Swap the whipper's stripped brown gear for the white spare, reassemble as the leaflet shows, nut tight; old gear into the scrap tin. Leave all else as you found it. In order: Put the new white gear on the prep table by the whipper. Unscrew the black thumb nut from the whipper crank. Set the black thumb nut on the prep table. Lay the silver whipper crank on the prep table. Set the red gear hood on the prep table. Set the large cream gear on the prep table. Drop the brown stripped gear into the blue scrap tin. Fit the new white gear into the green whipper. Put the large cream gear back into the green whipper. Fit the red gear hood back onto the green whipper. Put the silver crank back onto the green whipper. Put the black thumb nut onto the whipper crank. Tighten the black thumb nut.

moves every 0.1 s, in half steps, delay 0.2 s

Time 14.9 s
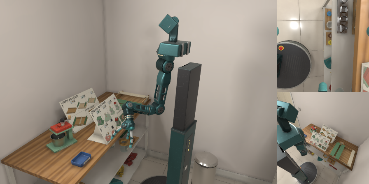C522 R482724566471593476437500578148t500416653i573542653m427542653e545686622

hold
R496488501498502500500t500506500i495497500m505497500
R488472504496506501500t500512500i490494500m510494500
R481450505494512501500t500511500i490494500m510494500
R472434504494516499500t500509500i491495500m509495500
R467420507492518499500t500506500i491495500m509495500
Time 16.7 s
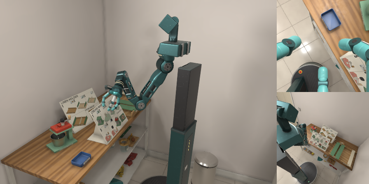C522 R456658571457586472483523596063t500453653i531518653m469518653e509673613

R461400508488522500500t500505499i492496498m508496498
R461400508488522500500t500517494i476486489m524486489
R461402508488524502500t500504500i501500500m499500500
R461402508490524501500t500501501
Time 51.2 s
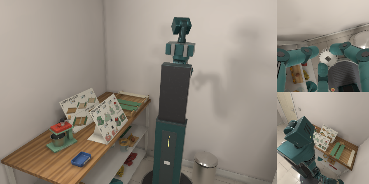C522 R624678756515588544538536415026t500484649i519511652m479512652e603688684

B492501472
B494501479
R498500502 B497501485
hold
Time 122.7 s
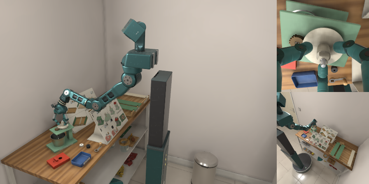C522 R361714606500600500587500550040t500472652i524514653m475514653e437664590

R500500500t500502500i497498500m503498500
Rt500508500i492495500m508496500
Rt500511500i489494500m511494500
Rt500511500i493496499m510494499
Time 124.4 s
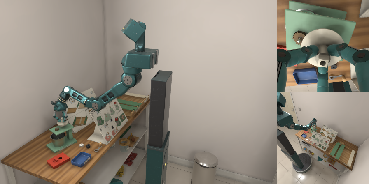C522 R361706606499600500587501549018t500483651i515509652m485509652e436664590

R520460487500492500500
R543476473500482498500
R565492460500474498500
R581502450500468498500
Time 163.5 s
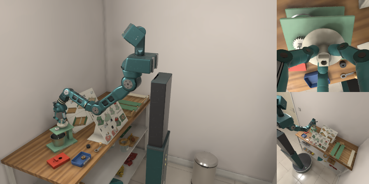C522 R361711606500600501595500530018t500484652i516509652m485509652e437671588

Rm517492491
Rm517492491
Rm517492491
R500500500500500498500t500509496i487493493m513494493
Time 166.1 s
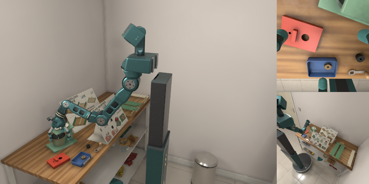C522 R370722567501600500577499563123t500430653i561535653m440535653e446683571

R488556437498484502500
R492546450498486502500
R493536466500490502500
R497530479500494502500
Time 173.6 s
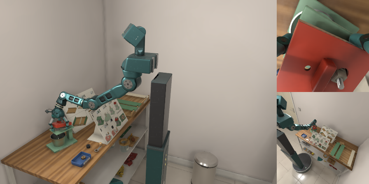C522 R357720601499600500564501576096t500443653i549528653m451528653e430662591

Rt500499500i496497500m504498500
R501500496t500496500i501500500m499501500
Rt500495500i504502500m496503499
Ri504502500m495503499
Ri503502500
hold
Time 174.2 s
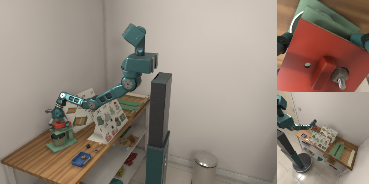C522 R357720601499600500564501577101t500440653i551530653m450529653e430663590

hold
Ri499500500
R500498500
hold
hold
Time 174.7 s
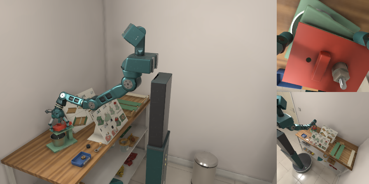C522 R357720600499600500564501576108t500438653i554531653m446531652e430663590

Rt500497500i502501500m498501501
hold
hold
hold
Rt500497500i502501500m498501500
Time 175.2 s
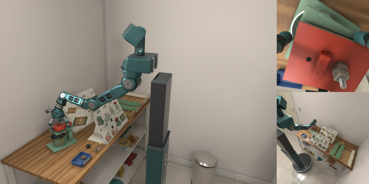C522 R357719600499600500564501576112t500436653i555532653m444532653e430663590

Ri503502500m497502500
Rt500497500
hold
R502500502
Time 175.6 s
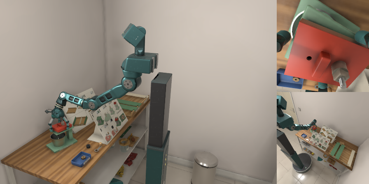C522 R357719600499600500564501576116t500433653i557533653m443533653e430663590

hold
hold
hold
R502498500495494503500
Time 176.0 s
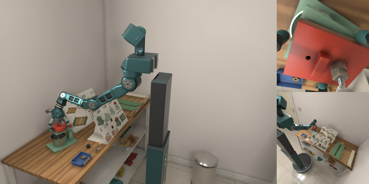C522 R357719601499600500564501576119t500432653i559534653m441534653e430663590

R504494501491488505500
R504492501491484505500
R504492501491484505500
hold
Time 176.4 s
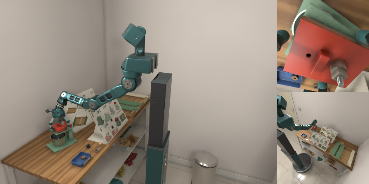C522 R358719601497600496560505580119t500432653i559534653m441534653e431663592

R500498500498498502500
hold
Rt500508500i496498500m503498500
Rt500513500i491495500m508495500
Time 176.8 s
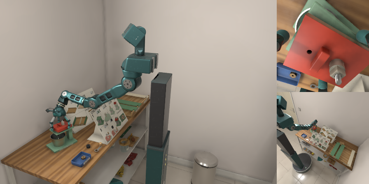C522 R358718601495600492555509583119t500432653i559534653m441534653e431662593

Rt500512500i490494500m509495500
Ri491495500m509495500
Rt500494500i498499500m501499500
Rt500498500i493496500m506497500
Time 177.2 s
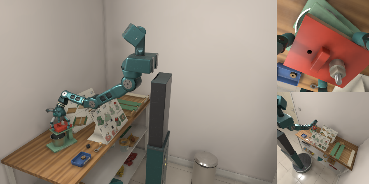C522 R358718601495600492555509583105t500442653i553531652m446531653e431662593

Rt500503500i489494500m510494500
Rt500506500i488493500m512493500
hold
Ri488493500
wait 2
R500500500500504500500
R500498502500508500500
R498498502500510500500
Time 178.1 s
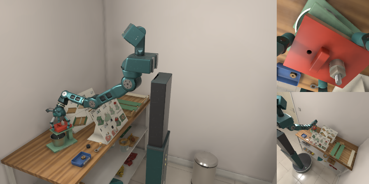C522 R358718601495600492555509583104t500442653i552530652m446531653e431662593

R498500502500512500500
R498500502500512500500
R498498502502510500500i488494500
Ri488494500
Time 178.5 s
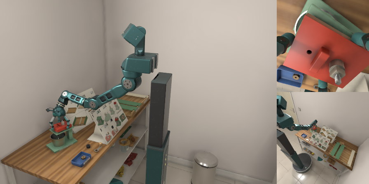C522 R357718601495600492561509579104t500442653i552530652m446531653e432663593

Ri488494500
Ri488494500
Ri488494500m512494500
Ri488494500m512494500
R500500500500502500500i488494500m512494500
R498502500502502498500i488494500m512494500
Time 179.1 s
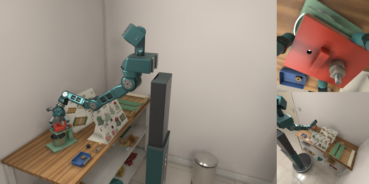C522 R357718601494600494564509576104t500442653i552530652m446531653e432664592

R498506500505502495500i488494500m512494500
R498506500505502495500i488494500m512494500
R500506498505500495500i488494500m512494500
R500504500505500495500i488494500m512494500
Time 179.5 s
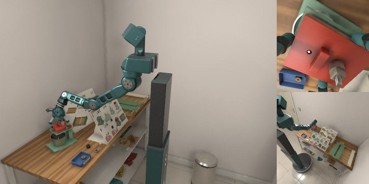C522 R357719601497600496566505575104t500442653i552530652m446531653e432664592

R500504500i488494500m512494500
R500502500502500500500i488494500m512494500
Ri488494500m512494500
Ri488494500m512494500
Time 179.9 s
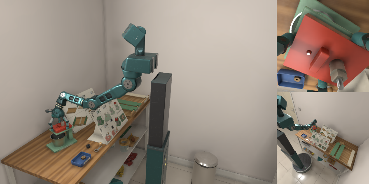C522 R357720601499600498566502575104t500442653i552530652m446531653e430662591

Rt500502500i491496500m509496500
R500498500t500501500i497499500m503499500
Rt500499500i501500500m499500500
Rt500498500i501501500m499501500
Rt500498500i501501500m499501500
R500498500t500497500i502501500m498501500
R502494500t500494500i505503500m495503500
R502482500t500491500i507504500m493504500
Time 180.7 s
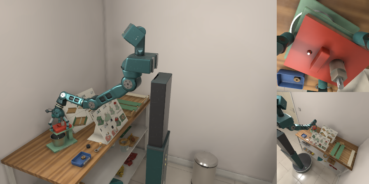C522 R357719601499600499566502575108t500440653i554531652m444532652e430663591

R500466500m496502500
R500448500
R504438499t500507499i497498500m502499500
R519450495500510498500t500514499i492495500m507496500
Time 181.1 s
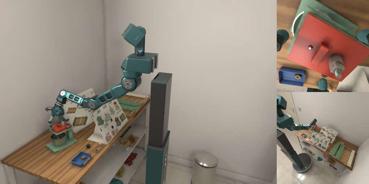C522 R357714601499600499566502575123t500431653i561535652m439535653e430663591

R536468490500522498500i490494500m510494500
R556482483498530500500t500506500i490494500m510494500
R566488480500534500500t500502500i489494500m510494500
R572496479500536498500t500502500i489494500m510494500
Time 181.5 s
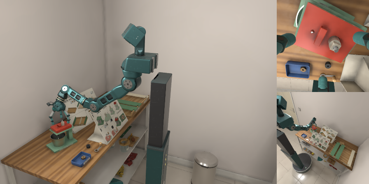C522 R362705600499600499573501568103t500444652i553530652m446531653e433666590

R573504477500532498500t500504500i490494500m510494500
R570514479t500507500i490494500m510494500
R568526483500500498500t500508500i490494500m510494500
R568540483500482498500t500511500i490494500m510494500
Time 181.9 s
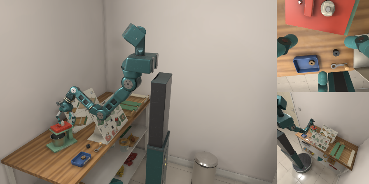C522 R378704595498600500587502549082t500447652i540523652m458524653e445679585

R570552481500470498500t500512500i491495500m510494500
R574560480500466498500t500512500i496497500m505497500
R579564478500466498500t500511500i497498500m504497500
R581566477500466498500t500502500i495497499m505497499
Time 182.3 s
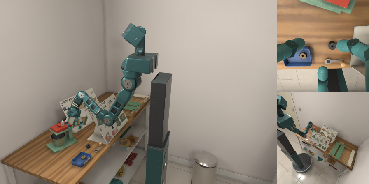C522 R393713591499600500579501561056t500460652i529517652m470517653e458688581

R581566477500464498500t500501500i499499500m502499500
R579566478498464500500t500501500i499499500m502499500
R579564478498466500500t500506499i496498499m505497499
R574560480500468498500t500501500i501500500m501500500
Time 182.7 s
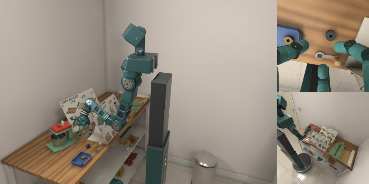C522 R410727586499600500561500579047t500466652i526515652m474515652e474695575

R566554480500470498500t500501500m498501500
R551544484500476498500
R538534490500484498500
R523528494500490500500
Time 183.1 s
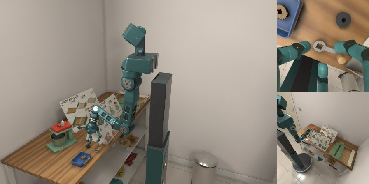C522 R425740582500600500541501591044t500469652i526515652m474515652e488698569

R513524496
R506514499
hold
hold
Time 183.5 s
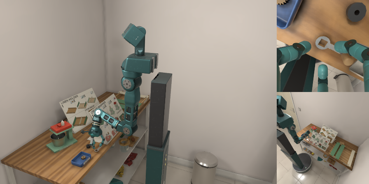C522 R430745581500600500535501594046t500469652i526515652m473516652e493698566

hold
R498512500
R498526500500500498500
R500536500
R498540500
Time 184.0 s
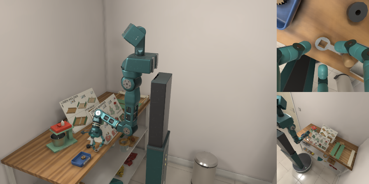C522 R430747581500600500535500594046t500469652i526515652m473516652e493698566

R500538498
R500530498
R500516500
hold
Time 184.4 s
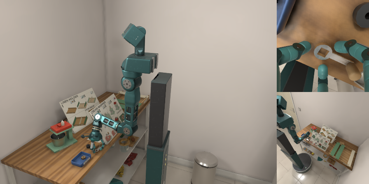C522 R430755581501600500535500594046t500469652i527515652m473516652e493699566

hold
Rt500505500i496498500m504497500
Rt500510500i491495500m509495500
Rt500511500i491495500m510494500
Rt500503499i496498498m504497498
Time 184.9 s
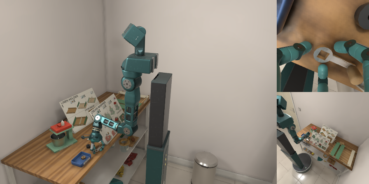C522 R429757581500600500535500594041t500472652i525514652m474515652e493699566

Rt500506497i492495496m508495496
Rt500510495i487492493m513492493
hold
Ri488493495
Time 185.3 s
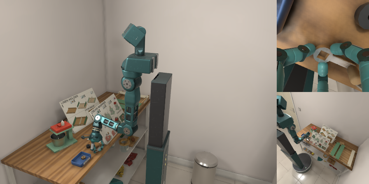C522 R429757581501600500535500594028t500478651i519511651m480511651e493699566

Rm512493495
hold
hold
R498482500
R492464501
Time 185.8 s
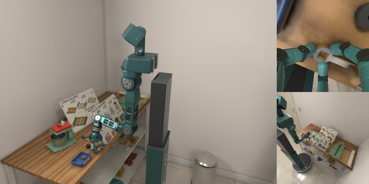C522 R429757581500600500535500594028t500478651i519511651m480511652e493699566

R473450504502502500500
R452442506500506500500
R436434510500510500500
R427430510500512500500
